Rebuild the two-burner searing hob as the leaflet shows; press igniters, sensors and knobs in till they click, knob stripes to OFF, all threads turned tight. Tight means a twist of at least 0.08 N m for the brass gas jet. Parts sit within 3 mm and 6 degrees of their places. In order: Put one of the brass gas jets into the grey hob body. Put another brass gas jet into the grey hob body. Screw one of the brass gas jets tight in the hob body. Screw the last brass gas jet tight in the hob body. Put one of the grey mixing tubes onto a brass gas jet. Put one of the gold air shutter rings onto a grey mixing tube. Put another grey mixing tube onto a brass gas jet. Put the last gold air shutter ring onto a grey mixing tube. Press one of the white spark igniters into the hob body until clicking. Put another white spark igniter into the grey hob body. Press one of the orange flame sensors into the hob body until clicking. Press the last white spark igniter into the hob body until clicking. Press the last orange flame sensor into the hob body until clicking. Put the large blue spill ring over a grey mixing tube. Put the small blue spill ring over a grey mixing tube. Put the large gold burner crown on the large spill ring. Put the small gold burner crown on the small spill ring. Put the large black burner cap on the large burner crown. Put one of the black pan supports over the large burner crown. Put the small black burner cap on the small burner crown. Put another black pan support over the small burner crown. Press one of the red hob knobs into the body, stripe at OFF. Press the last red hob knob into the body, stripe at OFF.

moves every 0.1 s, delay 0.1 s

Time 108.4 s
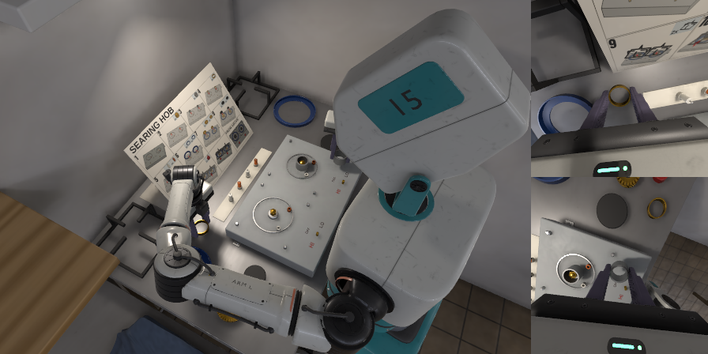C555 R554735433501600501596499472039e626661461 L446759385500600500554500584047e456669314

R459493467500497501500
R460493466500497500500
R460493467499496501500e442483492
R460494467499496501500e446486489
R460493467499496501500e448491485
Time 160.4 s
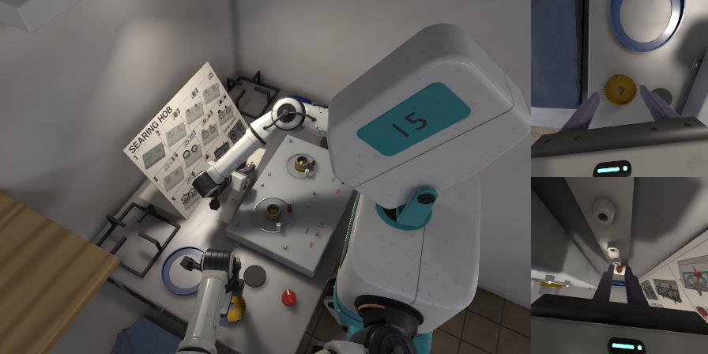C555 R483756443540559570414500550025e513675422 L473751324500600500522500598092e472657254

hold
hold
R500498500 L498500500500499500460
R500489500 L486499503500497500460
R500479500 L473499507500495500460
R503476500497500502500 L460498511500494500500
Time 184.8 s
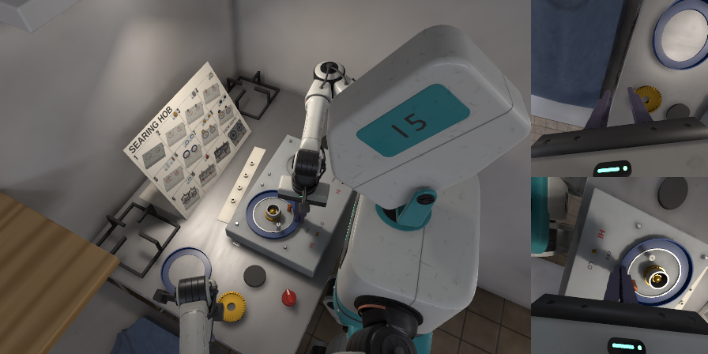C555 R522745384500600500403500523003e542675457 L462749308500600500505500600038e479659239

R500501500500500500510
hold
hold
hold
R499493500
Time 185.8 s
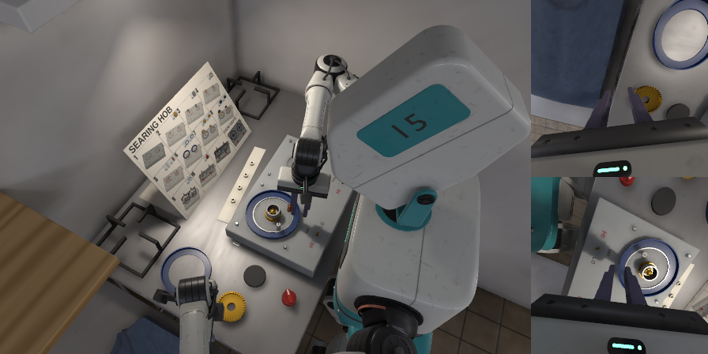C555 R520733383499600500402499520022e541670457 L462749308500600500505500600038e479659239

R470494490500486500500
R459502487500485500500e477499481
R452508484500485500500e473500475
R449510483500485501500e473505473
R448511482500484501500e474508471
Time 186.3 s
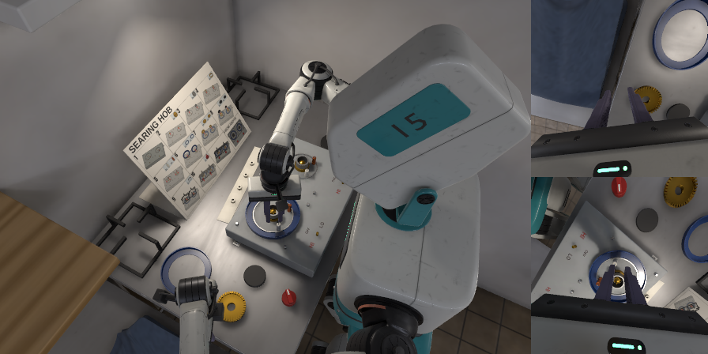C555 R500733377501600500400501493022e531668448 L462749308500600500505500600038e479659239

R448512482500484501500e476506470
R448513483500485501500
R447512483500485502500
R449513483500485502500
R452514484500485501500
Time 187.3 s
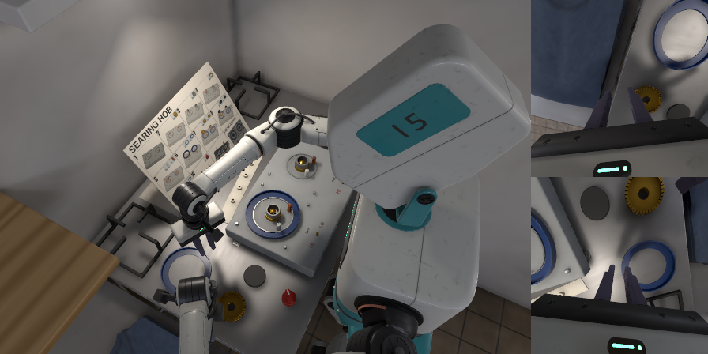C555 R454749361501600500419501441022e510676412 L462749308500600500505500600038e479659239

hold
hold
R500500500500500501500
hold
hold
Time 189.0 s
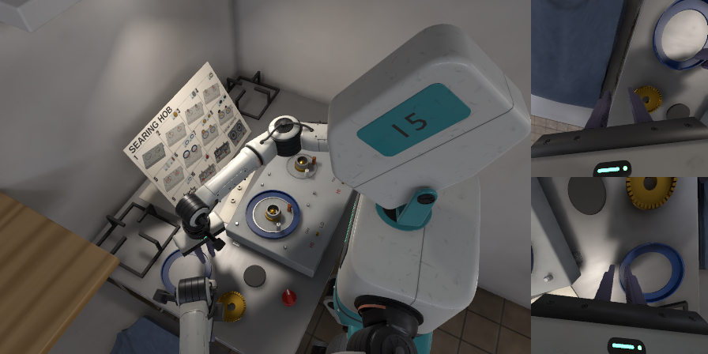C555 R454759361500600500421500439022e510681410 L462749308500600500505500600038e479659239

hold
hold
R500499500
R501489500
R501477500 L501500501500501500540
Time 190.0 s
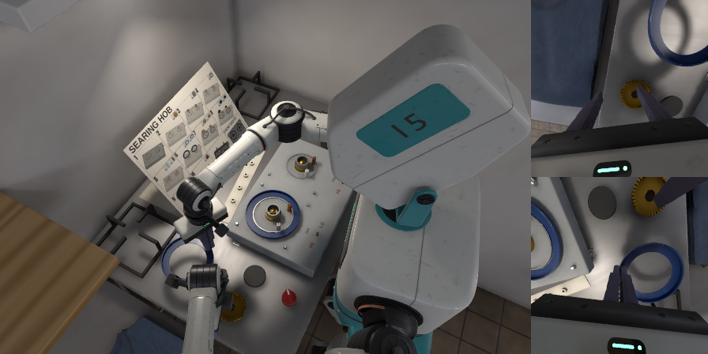C555 R458744364499600500421500438003e511674416 L468749317500600500514500599084e476659244

R532487533500498499500 L513505519500506499500
R536489536500498499500 L507504510500504499500
R538491538500498499500
R539492539
R539492539500498498500
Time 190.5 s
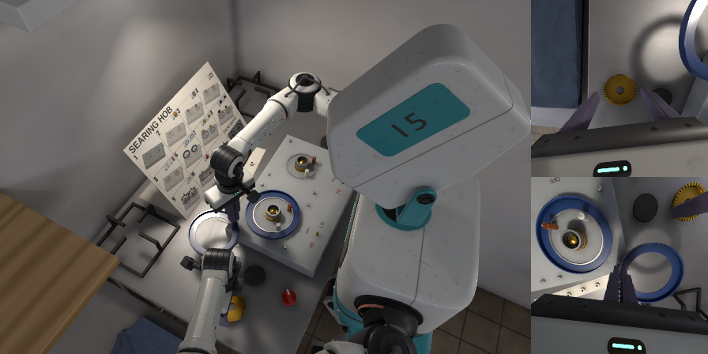C555 R476738383499600500424499435003e523671439 L473751324500600499522501598093e472659253

R539491540
R539491540500498499500
R539492539
R539492539500498499500
R538492539500498499500
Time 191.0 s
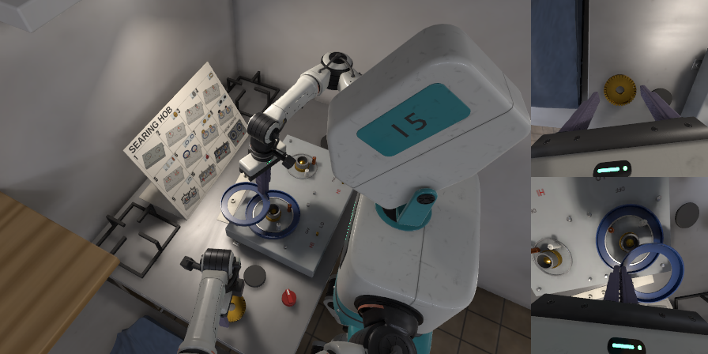C555 R497733404499600500426499433003e545669459 L473751324501600500521500598093e472659253

R538492539500498499500
R538491540
R538491540500498499500
R539492539500498499500
R538492539501498499500
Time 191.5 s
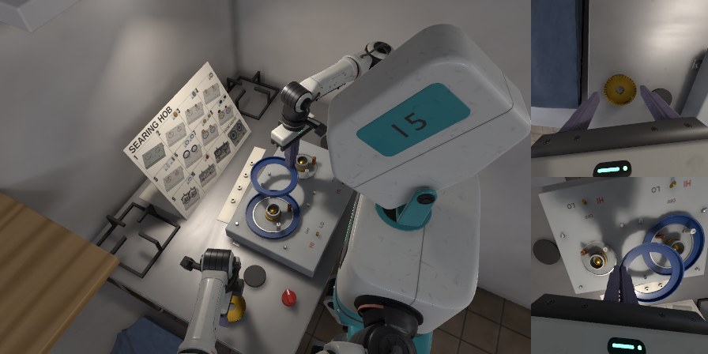C555 R518729426499600499429499430003e576669469 L473751324501600500521500598093e472659253

R536494538501498499500
R533497535
R528502529500499500500
R522507522500498500500
R514514514
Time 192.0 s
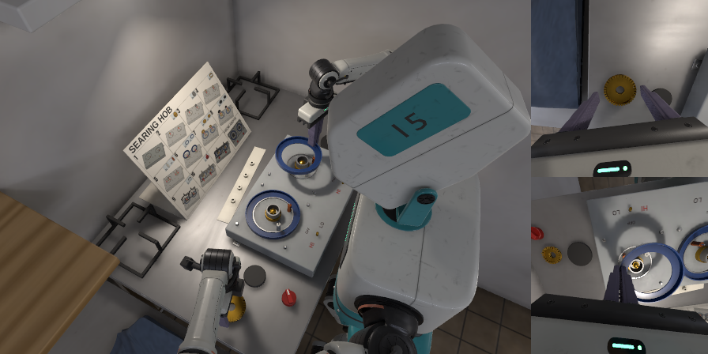C555 R536727444499600499431499428003e606669467 L473751324500600500521500598093e472659253

R507517507
R502511503
hold
hold
R500511500500500499500 L500509500
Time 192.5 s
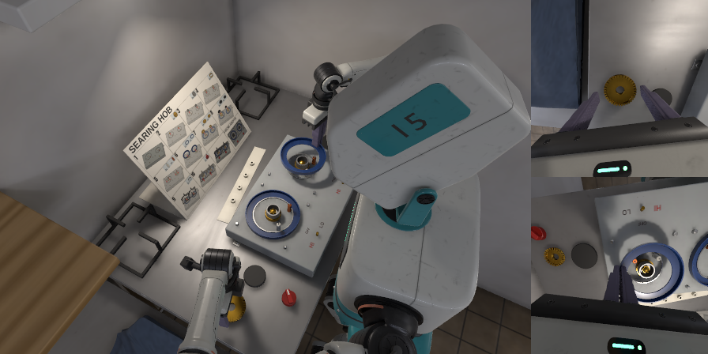C555 R538733447500600500431500427003e612669465 L473751324500600500521500598093e472659253

R500522500 L501518501e497505505
R500524500e500502500 L501518501
R500519500e501503500 L500512500
R500515500e500502500 L500506499
R500511499e500500500 L500502500501500501500
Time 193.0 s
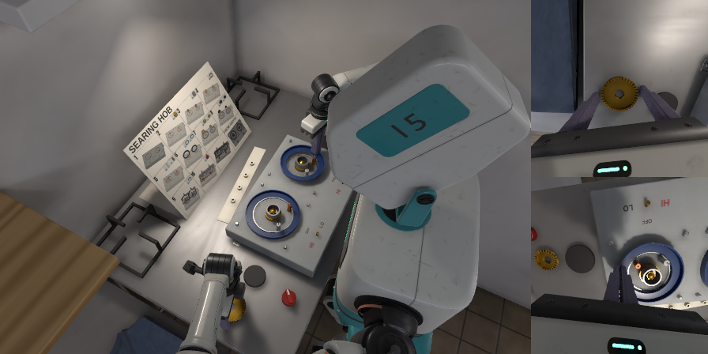C555 R539743447501600500431500427003e611670465 L473758324500600500521500598093e471662255

R500507500e500500500
Re501500500
hold
hold
R500501500500500500510 L500499500500500500460
L500499500500500500460
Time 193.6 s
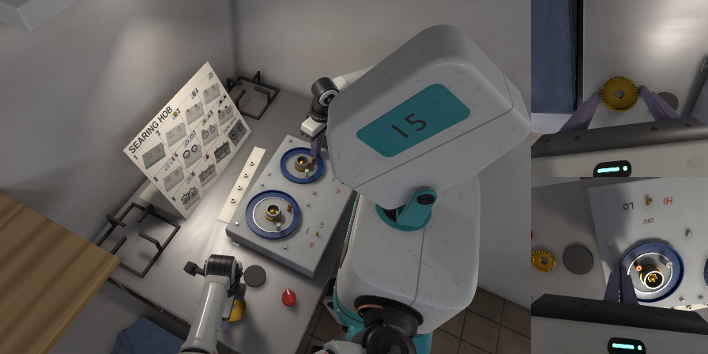C555 R538745447500600500431500427003e611670465 L473758324500600500521500598093e471662255

L499500500500500500460
hold
L500500500500500500460
L500500500500500500490
R500493500 L500500500500500500490
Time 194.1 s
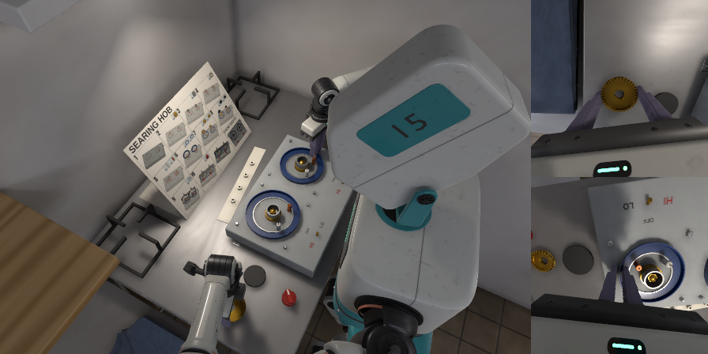C555 R538745447500600500431500427013e611670465 L473758324500600500521500598078e471662254

R500479500 L500500500500500500490
R500468500500500500540
R502464501499501500540
R505470506499504499540
R510482513500509499540
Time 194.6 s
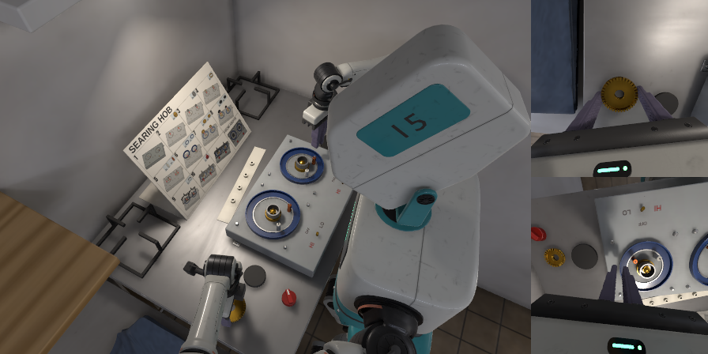C555 R539731447500600499431499428013e612669465 L473758324500600500521500598078e471662254

R516496521500511500540e520503492 Le500500499
R521506527500511500537e527504489
R525513533500512500500e529502486
R529519538501512500500e530500484
R532522541501511500500e528500484
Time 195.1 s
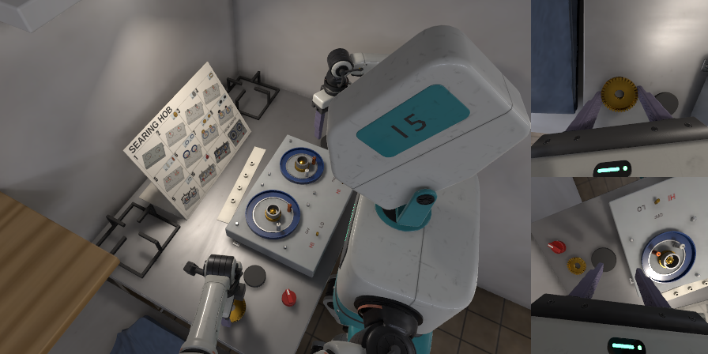C555 R550732461500600499417500444073e623670460 L473758324500600500521500598078e471662254

R532522541501511500500e523499485
R531522540501512500500e517499488
R530523539501512500500e514499490
R525524533501510500500e508500495
R517524522501508500500e503500498
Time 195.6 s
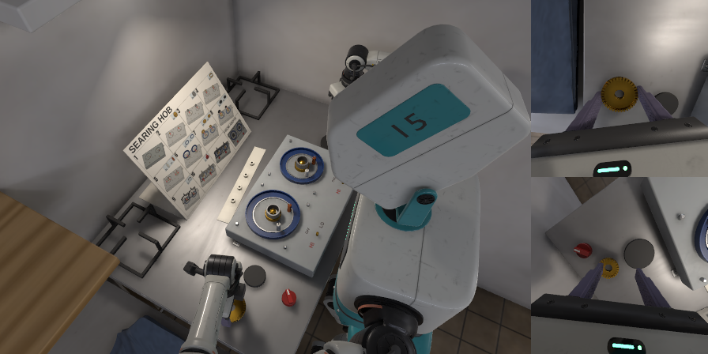C555 R566745483500600499407500463073e634670452 L473758324500600500521500598078e471662254

R508518511501506500500e501500500
R503508504e500501500
hold
hold
hold
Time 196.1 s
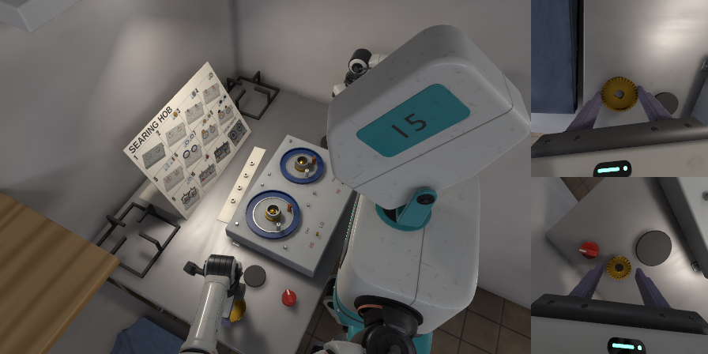C555 R570751487500600500405500470073e635670452 L473758324500600500521500598078e471662254

R500505501
R500511502
R500512502
R500510501
R500510500
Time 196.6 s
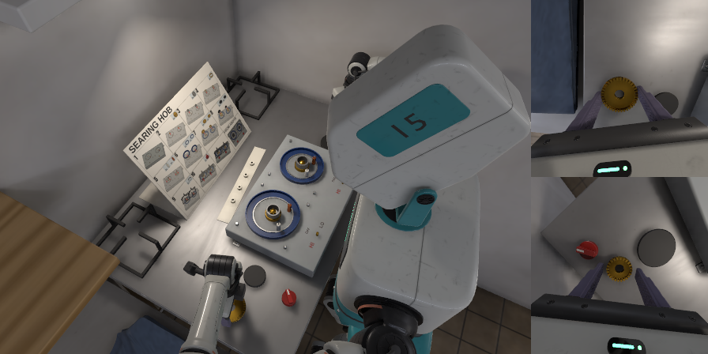C555 R570755488500600500405500470073e634670452 L473758324500600500521500598078e471662254

R500510500
R500506500
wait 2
R500500500500500500460
R500500500500500500460
R500500500500500500460
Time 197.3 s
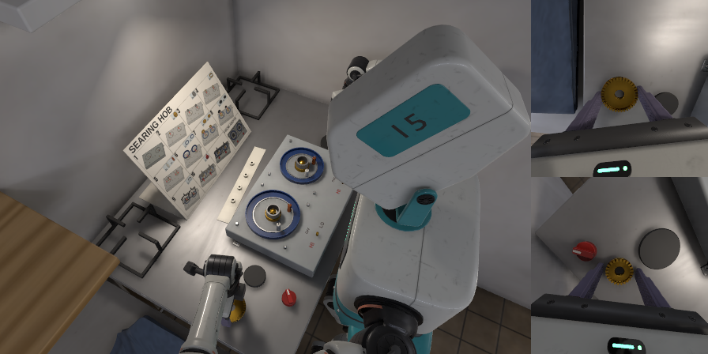C555 R570758488500600500405500470073e633670453 L473758324500600500521500598078e471662254

hold
R500500500500500500460
R500500500500500500490
R500498499500500500490
R499491499500500500490
R498483498500501500500
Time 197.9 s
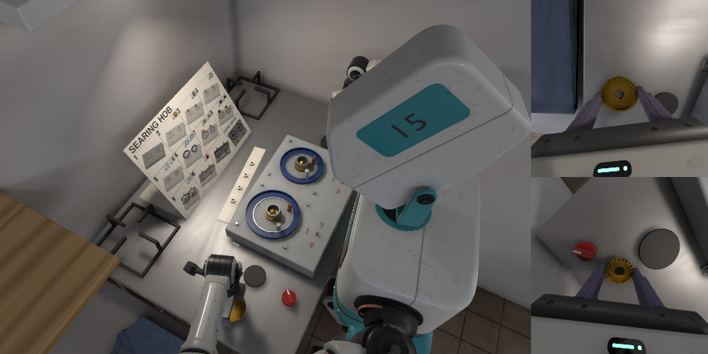C555 R570758488500600500405500470059e633670453 L473758324500600500521500598078e471662254

R494478492500504500500
R488478486500507500500
R481479477500510500500e496503504
R475480470500511500500e492504506
R471481465500512500500e489503509
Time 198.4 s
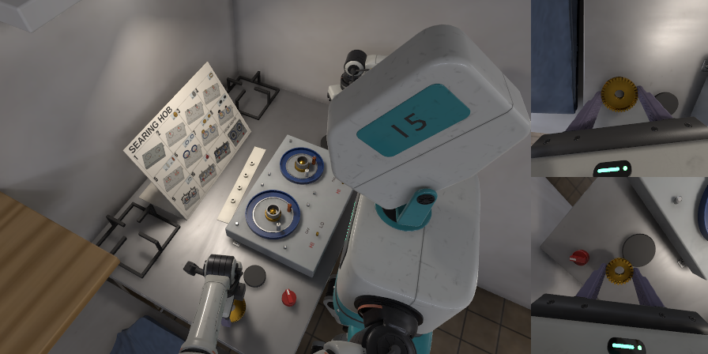C555 R563746480500600501402500481059e634670453 L473758324500600500521500598078e471662254

R470483462499512500500
R469483461499512500500
R469484461499512500500
R469484461499513500500
R468483461499513500500
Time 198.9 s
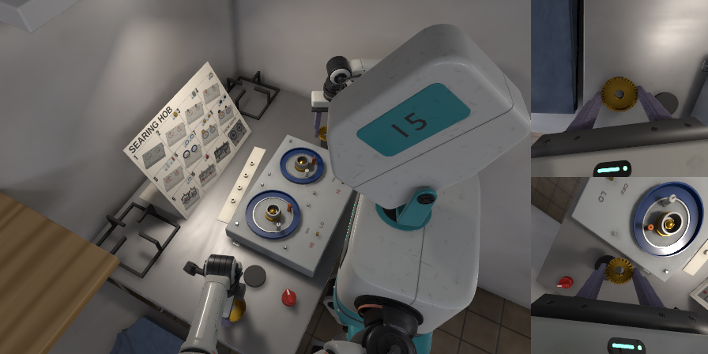C555 R547737459501600501400501504059e623670460 L473758324500600500521500598078e471662254

R468483461499512501500
R469484462500512501500
R472488464500512500500
R475493469499512500500
R482502478499510501500
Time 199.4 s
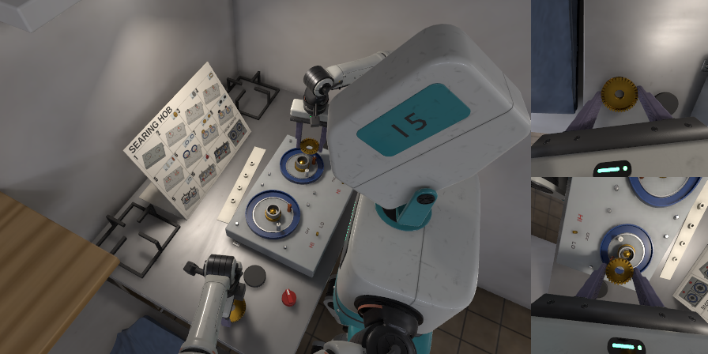C555 R530729439501600501404501527059e601669468 L473758324500600500521500598078e471662255

R490509487499507501500
R496508495
R499503499500501500500
hold
hold
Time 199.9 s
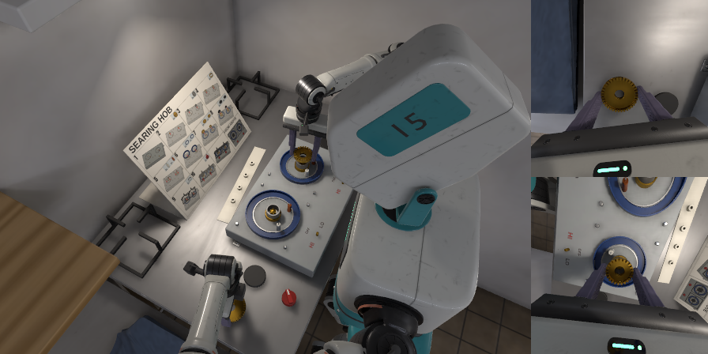C555 R526732434500600500406500535059e593670469 L473758324500600500521500598078e471662254

R500506500
R500513500
R500513500
R500508500
R500506500
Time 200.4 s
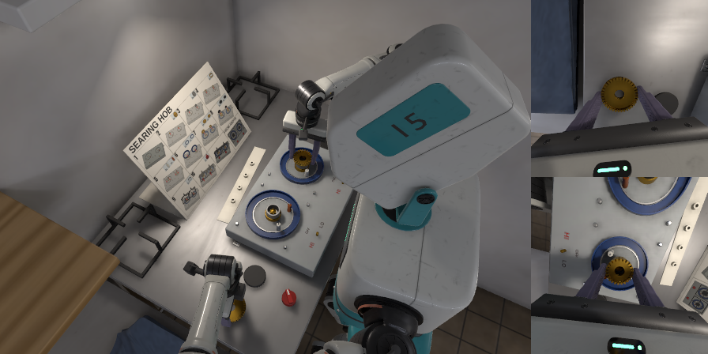C555 R526737434500600500406500535059e592671469 L473758324500600500521500598078e471662254

R501506500
hold
hold
hold
R500501500500500500511
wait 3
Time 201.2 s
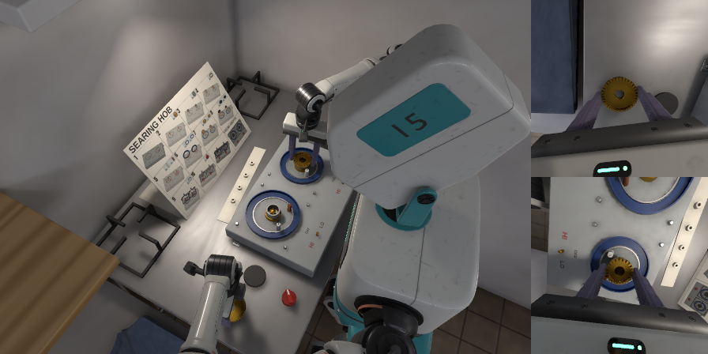C555 R527738434500600500406500535059e593671469 L473758324500600500521500598078e471662255

hold
hold
R500498500 L500499500
R500488500 L501492501
R500477501500500500527e501492500 L501483503e501496500
